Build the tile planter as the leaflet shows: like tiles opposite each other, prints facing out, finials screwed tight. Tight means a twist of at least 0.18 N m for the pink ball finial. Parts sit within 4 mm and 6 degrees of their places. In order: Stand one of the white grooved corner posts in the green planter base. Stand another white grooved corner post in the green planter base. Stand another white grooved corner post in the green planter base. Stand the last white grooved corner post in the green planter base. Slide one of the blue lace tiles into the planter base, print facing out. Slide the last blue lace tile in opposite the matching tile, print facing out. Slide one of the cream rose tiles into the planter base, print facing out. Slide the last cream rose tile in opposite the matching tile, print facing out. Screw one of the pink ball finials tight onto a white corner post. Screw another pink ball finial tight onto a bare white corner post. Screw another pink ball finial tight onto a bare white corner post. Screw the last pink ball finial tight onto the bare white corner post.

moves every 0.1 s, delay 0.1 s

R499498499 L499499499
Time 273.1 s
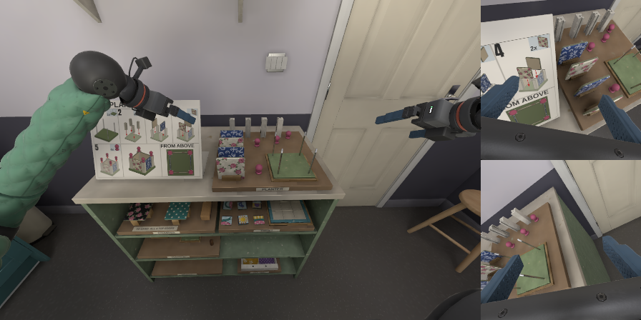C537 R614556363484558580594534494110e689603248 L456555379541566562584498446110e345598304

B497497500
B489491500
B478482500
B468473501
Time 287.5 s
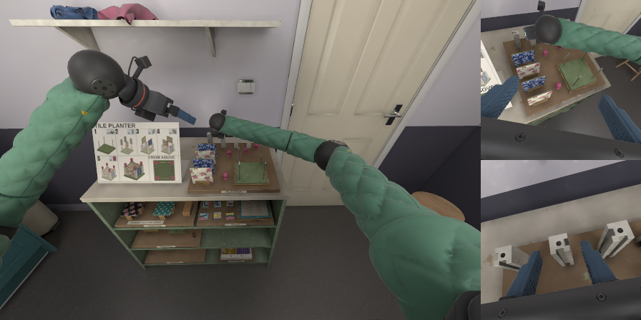C538 R477628478498570572600500502054e586590372 L456555377541566562584498446110e346597302

R501508509
R501502504
hold
R501498499
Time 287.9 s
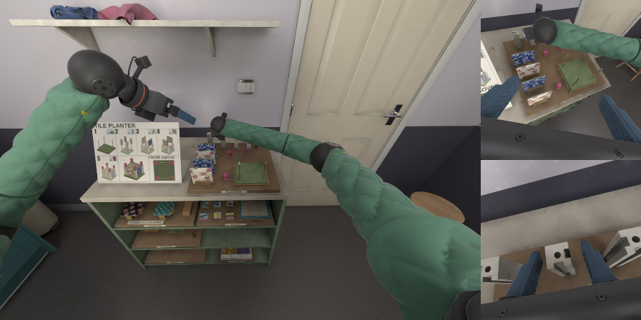C538 R477632482498570572600500502054e584591372 L456555377541566562584498446110e346597302

hold
R501498499500500500460
R501498499500500500460
R501498499500500500460
R501499499500500500460
R501499499500500500474
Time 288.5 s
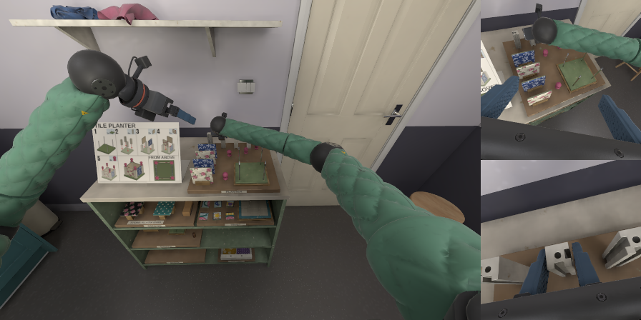C538 R477632482499570572600500502026e584591372 L456555377541566562584498446110e346597302

hold
R501497499
R501490499
R501480499
R502467495500498500500
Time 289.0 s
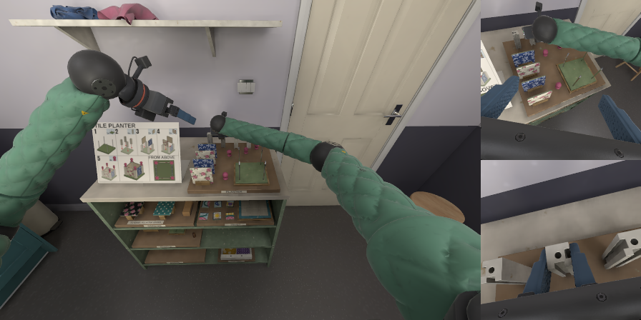C538 R477628482499570572600500502026e584589372 L456555377541566562584498446110e346597302

R503460490500495500500
R507463482500490501500
R509474473500485501500e530491496
R509481470500482500500
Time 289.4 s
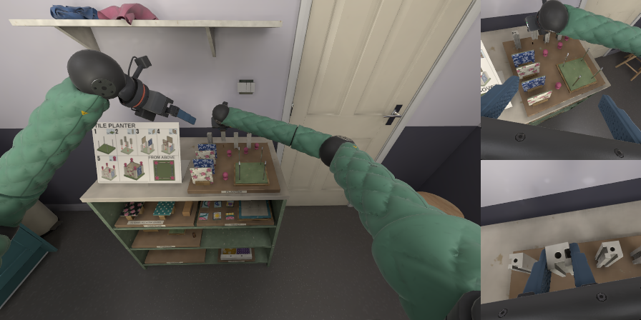C538 R479614474488570571599500517026e595583371 L457555377542566562584498446110e347597303

R509482469500481500500
R508482469499482500500
R508483468499482500500
R508482468500482500500
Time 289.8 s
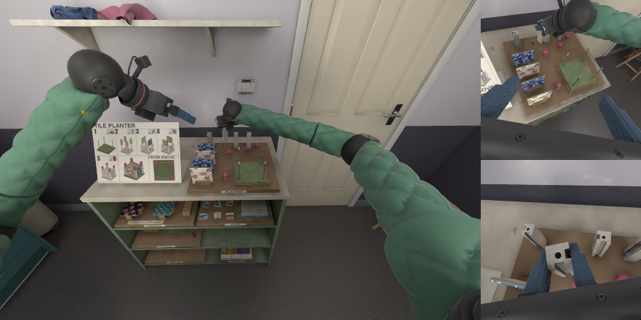C538 R482606461470570565590500543026e611580367 L456555377541566562584498446110e346597303

R509482467500482501500
R509482467499481501500
R509483468500481500500e524491490
R509484468500482500500
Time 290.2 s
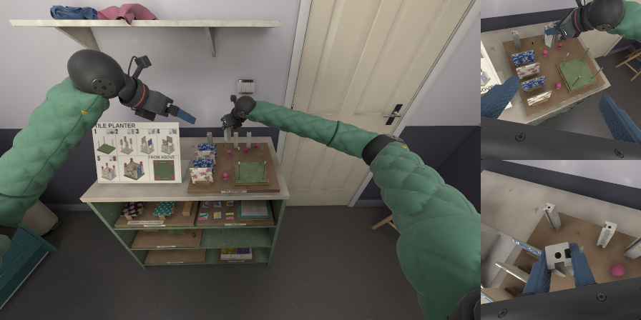C538 R486598445451570553573499568026e624577362 L456555378541566562584498446110e346597303

R509486466499482500500
R509489466499482500500
R509490467500482500500
R508492467500481500500
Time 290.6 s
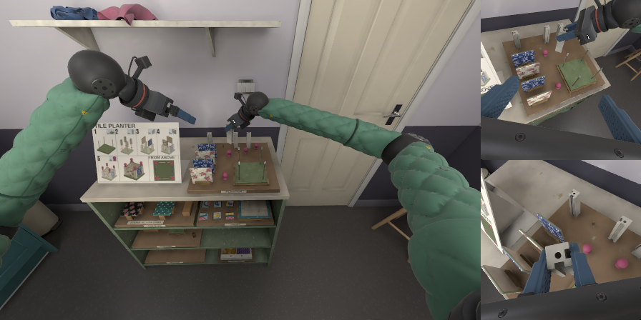C538 R490594433441570540555499583026e635574356 L456555378541566562584498446110e346597303

R509494466499481500500
R510496467499482500500
R509498466500482501500
R509501466500482501500e511504491
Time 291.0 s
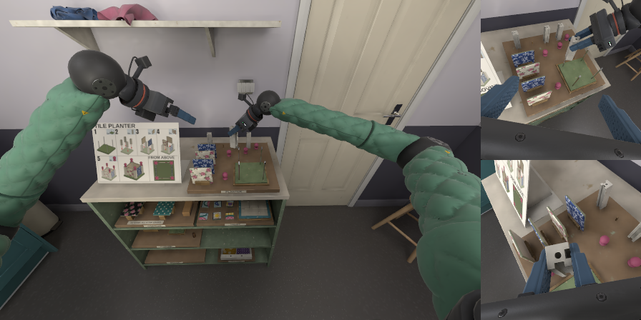C537 R494592419432570522530500595026e643575351 L456555378541566562584498446110e346598303

R509504466499482500500e509506492
R510506468499483500500e506510493
R508509471500485500500e505510494
R506507478500488500500
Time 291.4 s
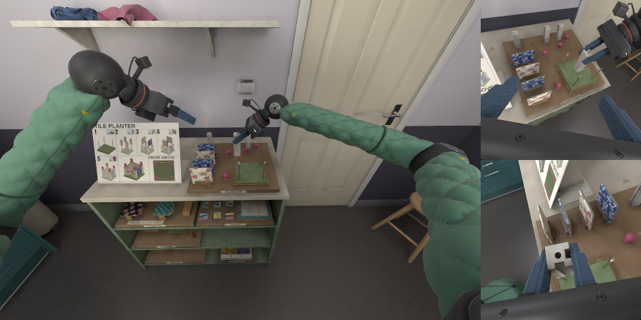C537 R498595405428570504505500600026e648577346 L456555378541566562584498446110e346597303

R504505485500492500500
R502502492500496500500
hold
hold
